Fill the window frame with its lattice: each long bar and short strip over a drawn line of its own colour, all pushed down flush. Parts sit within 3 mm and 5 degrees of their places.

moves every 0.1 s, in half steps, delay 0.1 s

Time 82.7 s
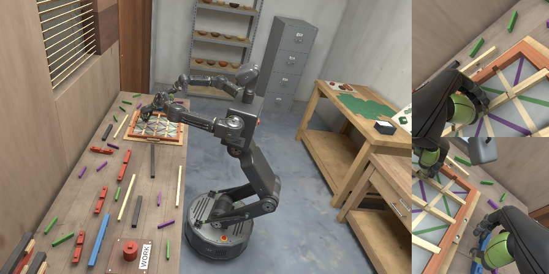C533 R458722685499600501400499501021t515529624i524564626m507565625r490540566l479539560e553680715 L430734639499600499600501504000t515458624i524449625m506451625r490459560l479460554e483676569

L503458495t500502500i500495501m500494500r500500502l500500502
L503448495t500511501i501489501m500487501l500501504
L503446497t499513501i501488501m500487501r500500502l500501504
L503458497i500492500m500491500r500500502l501501503
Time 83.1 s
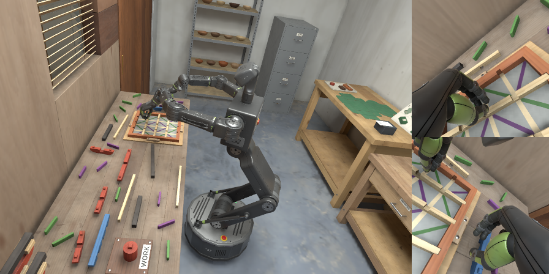C533 R458722685499600501400499501021t515529624i524564626m507565625r490540566l479539560e553680716 L430726639499600499600501504007t515464624i524441626m506442626r490459562l478460557e483671568

L502478498t500505500r500500502l500500502
Lr500500502l500500501
Li500499500r500500502
Lr500500502
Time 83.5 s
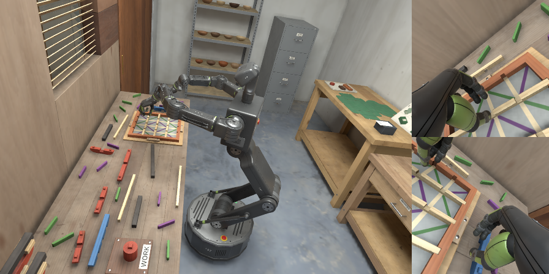C533 R458722685499600501400499501021t515529624i524564626m507565625r490540566l479539560e553680715 L430722639499600499600501505020t515471625i524436626m506436625r490459564l478461559e483670568

B500500503
B500500513
B500500528
B500500543
